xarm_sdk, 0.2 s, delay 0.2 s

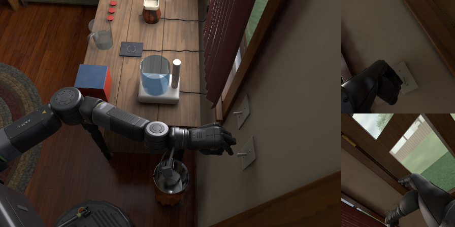R 233 -311 1485, 93 35 -5, 36 -93 5, 96, tips 15 -12 123, 21 106 124, 4 106 125, -13 107 122, -28 104 102. L 605 -234 1207, 51 -59 -62, -51 38 -77, 0, tips 21 -44 80, 18 -45 123, 6 -44 75, -10 -40 66, -22 -39 60. Camera 284 -278 1907, 35 32 -88, 73 -68 4
right.set_servo_cartesian([232.9, -310.6, 1485.0, 138.6, -86.0, 62.1])
right.set_gripper_position(850)
right.move_thumb(14.9, -12.0, 123.1)
right.move_index(21.1, 105.6, 124.2)
right.move_middle(3.9, 106.3, 125.3)
right.move_ring(-12.6, 106.7, 121.6)
right.move_little(-28.2, 104.3, 102.2)
left.set_servo_cartesian([604.9, -234.0, 1207.2, -129.0, -6.4, -134.4])
left.set_gripper_position(0)
left.move_thumb(21.1, -44.1, 80.3)
left.move_index(17.7, -45.4, 123.4)
left.move_middle(6.0, -43.6, 74.8)
left.move_ring(-9.8, -40.4, 66.4)
left.move_little(-21.8, -38.9, 59.9)

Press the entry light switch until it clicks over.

right.set_servo_cartesian([231.5, -309.5, 1485.4, 137.8, -85.9, 63.0])
left.set_servo_cartesian([539.4, -162.9, 1240.0, -132.0, -6.2, -134.4])
left.move_thumb(21.7, -44.7, 80.3)
left.move_index(17.2, -47.5, 124.5)
left.move_middle(5.9, -43.6, 74.9)
left.move_ring(-9.9, -40.6, 66.3)
left.move_little(-21.8, -38.9, 59.8)
